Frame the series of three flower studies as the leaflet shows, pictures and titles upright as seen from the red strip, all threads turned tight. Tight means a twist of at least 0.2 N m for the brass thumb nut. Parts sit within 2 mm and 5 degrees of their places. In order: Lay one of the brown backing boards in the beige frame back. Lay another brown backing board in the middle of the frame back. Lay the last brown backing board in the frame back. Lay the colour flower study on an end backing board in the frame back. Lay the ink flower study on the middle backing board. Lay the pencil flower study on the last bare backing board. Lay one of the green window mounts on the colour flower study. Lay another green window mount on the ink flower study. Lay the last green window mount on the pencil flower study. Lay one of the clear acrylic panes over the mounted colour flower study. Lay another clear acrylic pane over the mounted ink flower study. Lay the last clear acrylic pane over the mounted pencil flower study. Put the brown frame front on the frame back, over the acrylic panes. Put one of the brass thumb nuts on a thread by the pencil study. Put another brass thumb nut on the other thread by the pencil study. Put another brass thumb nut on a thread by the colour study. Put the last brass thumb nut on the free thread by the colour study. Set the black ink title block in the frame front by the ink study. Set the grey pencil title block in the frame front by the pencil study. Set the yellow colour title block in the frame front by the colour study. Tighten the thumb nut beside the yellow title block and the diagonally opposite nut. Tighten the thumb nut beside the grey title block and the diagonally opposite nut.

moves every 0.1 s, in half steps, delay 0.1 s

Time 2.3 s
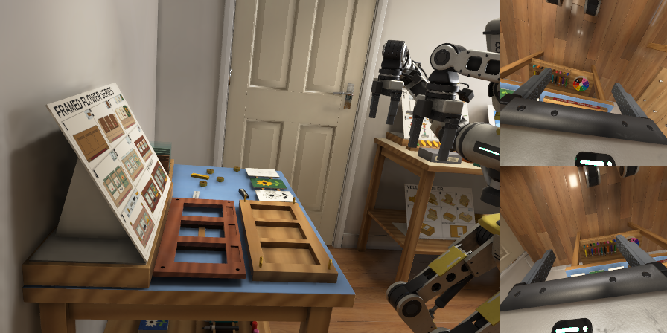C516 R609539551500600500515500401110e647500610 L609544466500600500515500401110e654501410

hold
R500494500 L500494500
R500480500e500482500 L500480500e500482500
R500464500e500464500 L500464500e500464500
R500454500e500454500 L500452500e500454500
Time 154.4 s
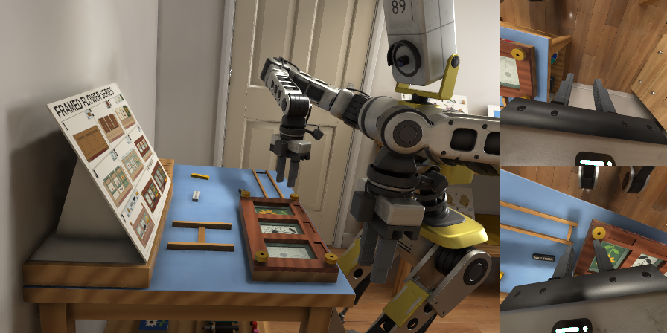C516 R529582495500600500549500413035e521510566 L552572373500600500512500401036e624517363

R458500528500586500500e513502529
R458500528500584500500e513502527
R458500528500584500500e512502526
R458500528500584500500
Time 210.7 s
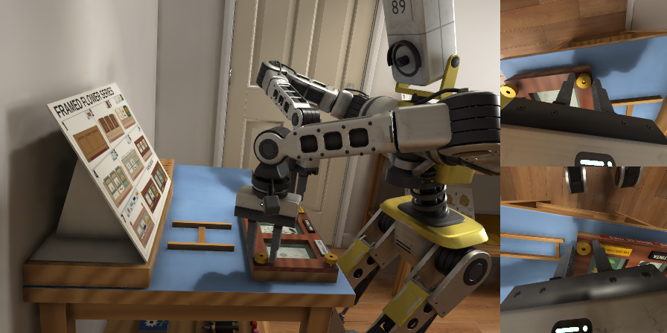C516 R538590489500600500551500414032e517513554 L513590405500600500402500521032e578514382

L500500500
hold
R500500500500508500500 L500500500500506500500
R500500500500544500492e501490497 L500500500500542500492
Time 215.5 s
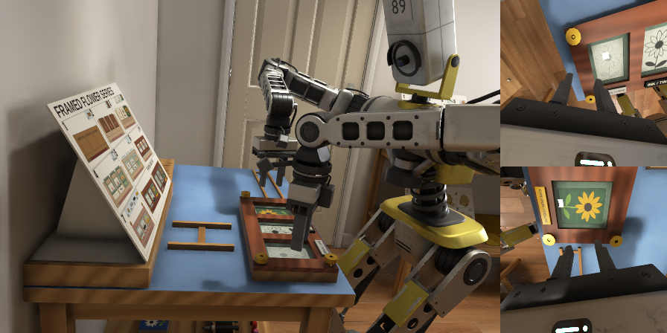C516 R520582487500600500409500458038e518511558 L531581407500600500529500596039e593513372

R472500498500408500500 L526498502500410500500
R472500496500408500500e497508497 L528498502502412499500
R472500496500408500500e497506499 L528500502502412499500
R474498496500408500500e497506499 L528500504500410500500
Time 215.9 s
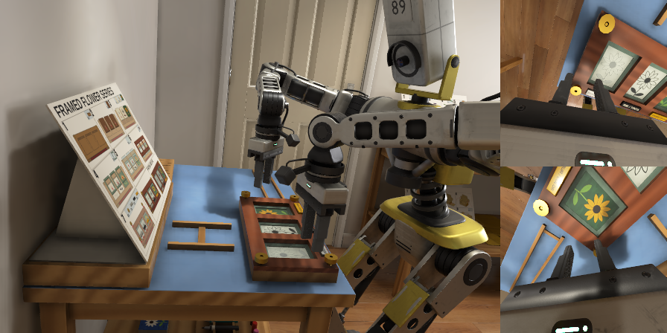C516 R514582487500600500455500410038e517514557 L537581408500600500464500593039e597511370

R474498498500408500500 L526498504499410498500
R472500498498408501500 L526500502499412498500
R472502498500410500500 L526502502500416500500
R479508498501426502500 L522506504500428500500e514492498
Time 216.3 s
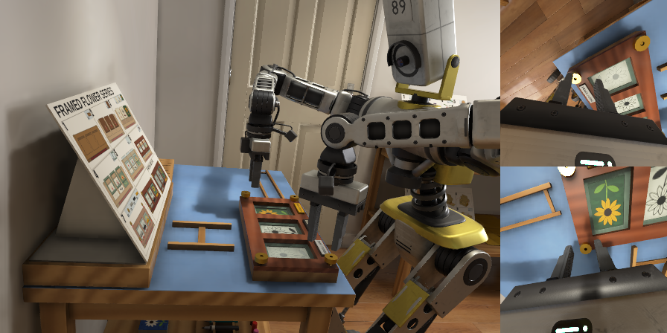C516 R508582486500600500521500402038e516516557 L543581408500600500415500552039e601510369

R486516496501448502500 L515516502500450500500
R491518499500470500500 L507518502500472500500
hold
R500502500500496500500 L502502499
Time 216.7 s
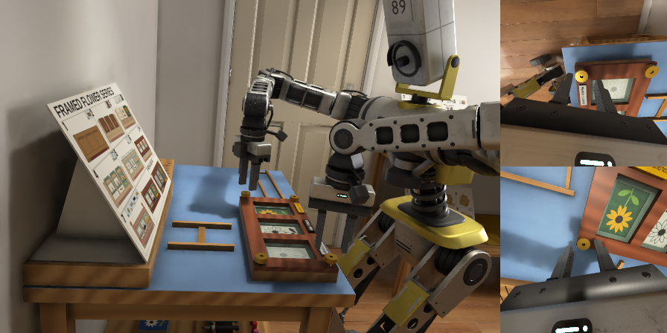C516 R505584486500600500559500419038e516519556 L546584409500600500401500516039e603510369

L500500500500500500500
R500500500500500500500 L500500500
hold
R500506500 L502506499
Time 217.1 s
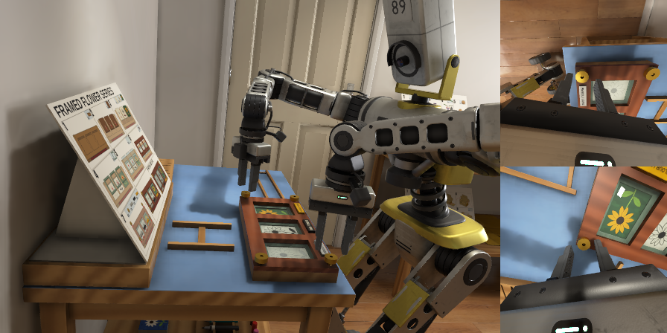C516 R505584486500600500560500420038e516519556 L546584409500600500401500514039e603510369

R499516498 L504516501
R499524498500500500494 L504524501500500500493
R500526500 L502526499
R500520500 L500520500
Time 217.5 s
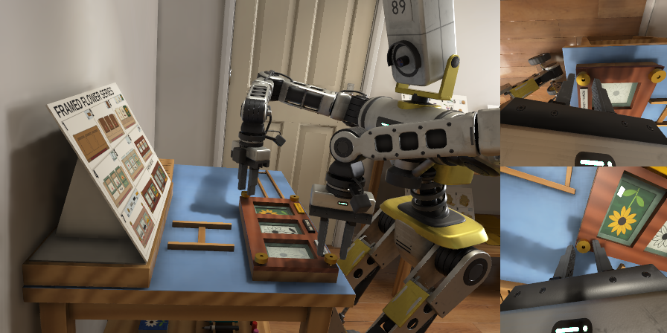C516 R505588485500600500560500420032e515521556 L547588409500600500401500515032e603511368

L500510500
R500502500500500500484 L500502500500500500485
hold
hold
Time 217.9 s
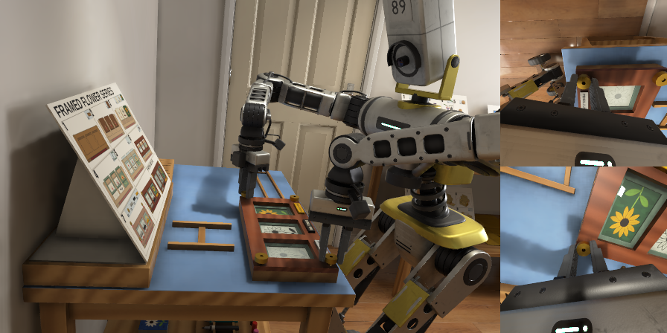C516 R505590485500600500560500420023e515522556 L547590409500600500401500515023e602512368

hold
R500500500500526500492e501490497 L500500500500524500492
R500500500500572500500 L500500500500570500500
R500500500500606500500 L500500500500602500500e501504497
R500500500500616500500 L500500500500612500500
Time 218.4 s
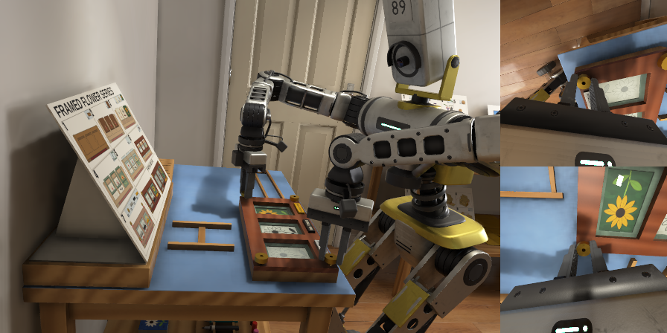C516 R505590485500600500530500404023e515521555 L547590409500600500411500546023e602513368

R500500500500618500500 L500500500500614500500
R500500500500618500500 L500500500500614500500e501508497
R500500500500618500500 L498500501500614500500
R500500500500618500500e501490497 L498500501500614500500
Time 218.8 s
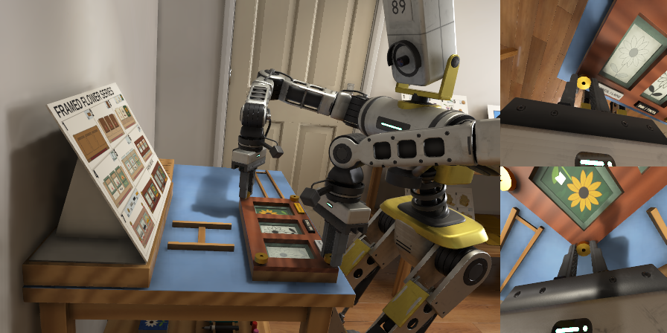C516 R505590485500600500447500415023e515520555 L547590409500600500474500597023e602514368

R500500500500618500500 L498500501500614500500
R500500500500618500500 L498500501500614500500e500500500
R500500500500618500500e503486495 L498500501500614500500
R500500500500618500500 L498500501500614500500
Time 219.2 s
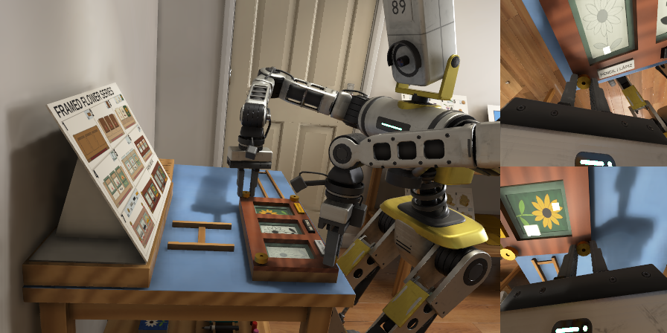C516 R505590485500600500401500486023e516518555 L547590409500600500554500584023e603515367

R500500500500618500500 L498500501500614500500
R500500500500618500500 L498500501500614500500e499504498
R500500500500618500500 L499500503500614500500
R500500500500618500500 L499500503500614500500
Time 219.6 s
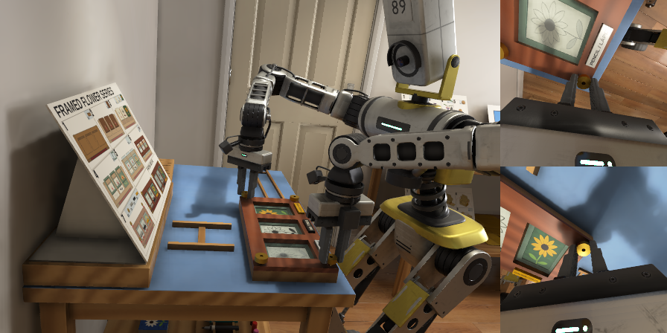C516 R505590485500600500425500566023e516516554 L547590409500600500599500516023e603516367

R502500499500618500500e502486493 L501500502500614500500e500504500
R502500499500618500500 L501500502500614500500
R502500499500618500500 L501500502500614500500
R502500499500618500500 L501500502500614500500e500502500
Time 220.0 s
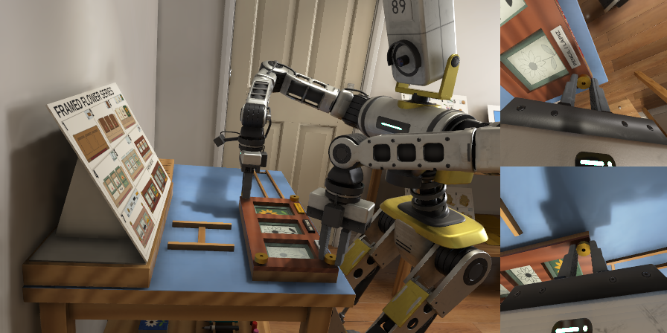C516 R505590485500600500513500599023e516512553 L547590409500600500571500430023e603518366

R502500499500618500500e504482492 L501500502500614500500
R502500499500618500500 L501500502500614500500
R502500499500618500500 L501500502500614500500
R502500499499618498500 L500500500500614500500
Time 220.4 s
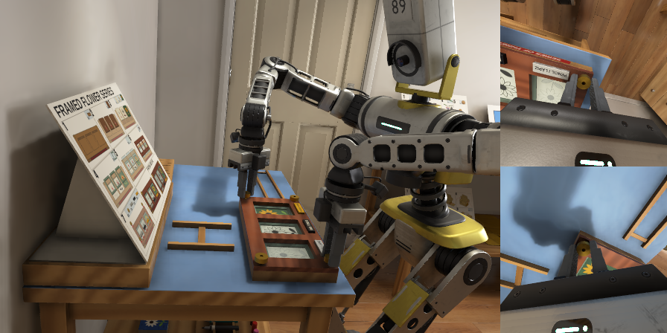C516 R505590485500600500577500563023e517510552 L547590409500600500506500400023e603518366

R502500499500592500500 L500500500500588500500
R502500499500546500500 L500500500500544500500e497496503
Re503492497
hold
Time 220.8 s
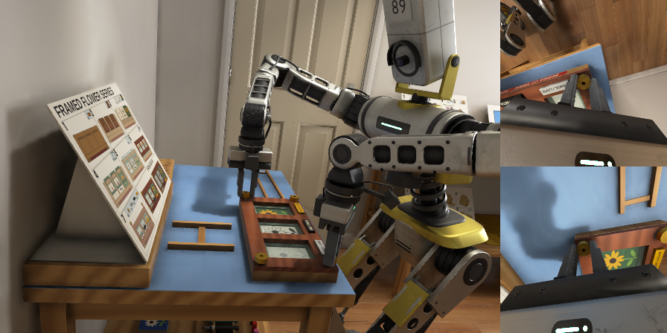C516 R505590485500600500599500516023e518508551 L547590409500600500457500410023e603519366

R502500499500500500500 L500500500500500500500
hold
hold
R500500500499500498510 L500500500500500500510
R500500500499500498509 L500500500500500500509
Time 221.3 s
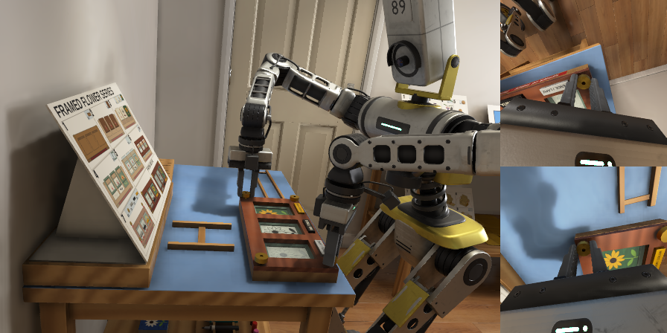C516 R505590485500600500599500515028e518507550 L547590409500600500457500410023e603519366

hold
R500500500
R500500500500472500500 L500500500500472500500
R500500500500424500500 L500500500500426500500
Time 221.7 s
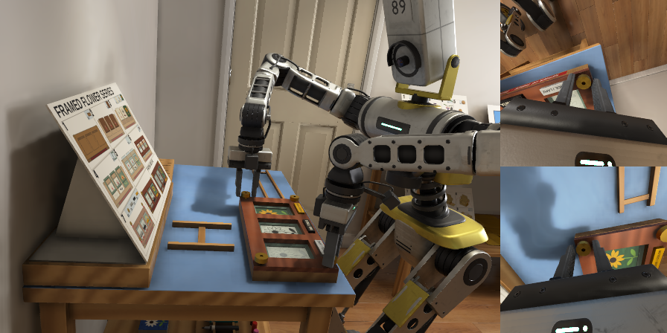C516 R505590485500600500597500522032e518508551 L547590409500600500464500407032e603519366

R500500500500392500500 L500500500500392500500
R500500500498380501500 L500500500500380500500e497492503
R500500500500378500500 L500500500500378500500
R500500500500378500500 L500498500500378500500
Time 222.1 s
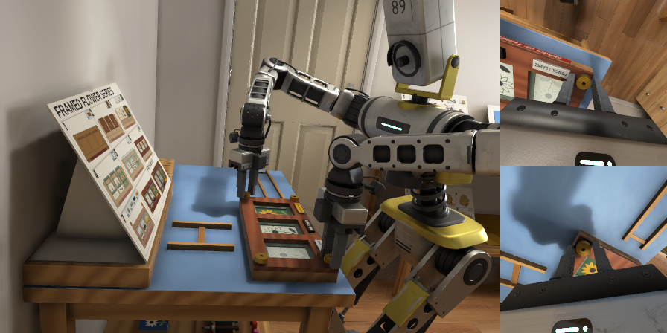C516 R505590485500600500549500587032e517511552 L547590409500600500544500410032e603518366

R500500500500378500500e499510504 L500500500500378500500e498494501
R500500500498378501500 L500500500500378500500
R500500500500378500500 L500500500500378500500
R500500500500378500500 L500500500500378500500e499490503
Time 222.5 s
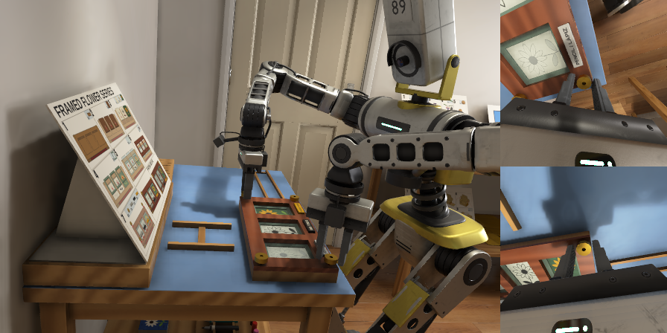C516 R505590485500600500473500596032e516513553 L547590409500600500595500468032e602517367

R500500500500380500500 L500500500500378500500
R500500500500380500500e499508503 L500498500500378500500
R500500500500378500500 L500500500500378500500
R500500500500378500500 L500500500500378500500
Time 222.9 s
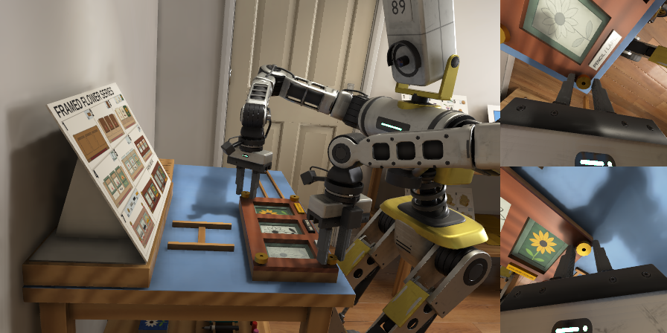C516 R505590485500600500404500529032e516516554 L547590409500600500578500563032e602516367

R500500500500378500500e499508504 L500500500500380500500e499490503
R500500500500378500500 L500500500500378500500
R500500500500378500500 L500500500498378501500
R500500500500378500500e499506503 L500500500500378500500e499494503
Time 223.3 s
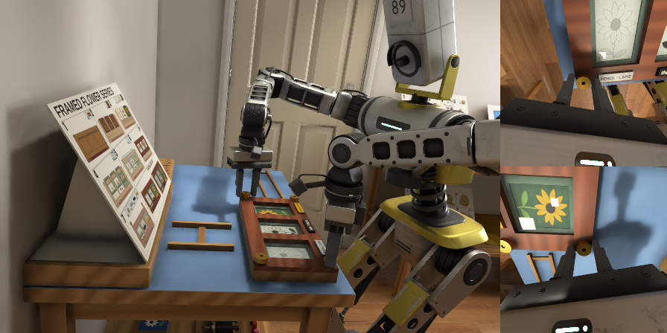C516 R505590485500600500417500443032e515519555 L547590409500600500500500600032e602515367

R500500500500378500500 L500500500500378500500
R500498500500378500500 L500500500500378500500
R498500501500378500500 L500500500500380500500e499490504
R500500500500378500500 L500500500500378500500
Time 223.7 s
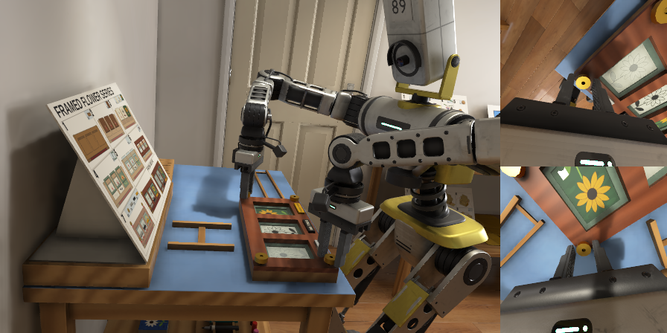C516 R505590485500600500481500402032e515520555 L547590409500600500430500571032e602514368

R500500500500378500500e500502500 L500500500500378500500
R500500500502378499500 L500500500500378500500
R500500500502398499500 L500500500500398500500
R500500500500430500500 L500500500499430498500
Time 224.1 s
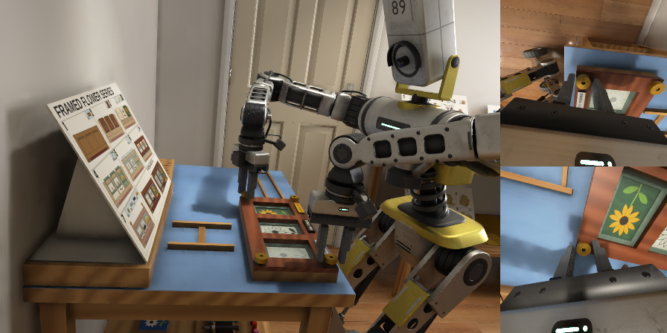C516 R505590485500600500564500423032e515521556 L547590409500600500400500491032e602512368

R500500500500462500485 L500500500499462498485
L500500500500484500500
R500500500500496500500 Le501492502
L500500500
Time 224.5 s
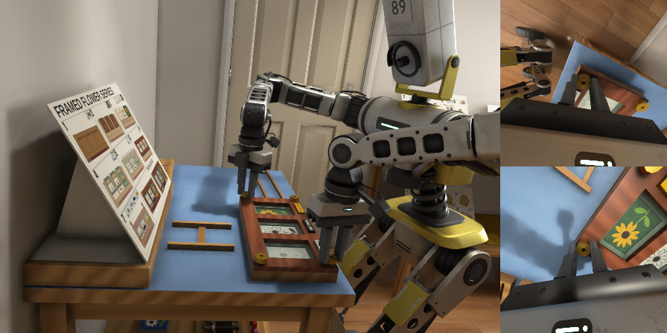C516 R505590485500600500581500441023e515522556 L547590409500600500406500466023e602512369

R500500500500526500491 L500500500500526500500
R500500500500572500500 L500500500500572500492
R500500500500604500500e501490497 L500500500500604500500
R500500500500614500500 L500500500500614500500
